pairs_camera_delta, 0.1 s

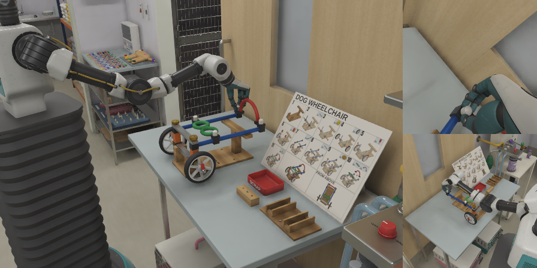R 150 -113 1575, 12 92 39, 75 -34 57, 8, tips 15 35 124, 24 59 125, 6 58 125, -10 43 55, -22 42 51. Base. Camera 734, -5 -91 -42

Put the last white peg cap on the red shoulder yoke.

position x=+0 y=+0 z=+0 grip=-8 thumb thumb_x=+0 thumb_y=+0 thumb_z=+0 ring ring_x=+0 ring_y=+0 ring_z=+0 little little_x=+1 little_y=-1 little_z=+1 | base forward=+0 left=+0 turn_left=+0.0
